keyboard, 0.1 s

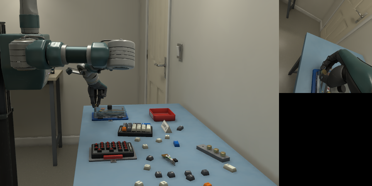R -211 343 1422, 0 100 0, 27 0 96, 9, tips 16 34 124, 24 58 125, 6 58 125, -10 43 56, -22 42 51. Base. Camera 1246, 0 20 98, 100 -1 0

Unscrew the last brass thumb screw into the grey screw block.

> e3 z2 thumb 0 -1 0 index 0 1 0 middle 0 1 0
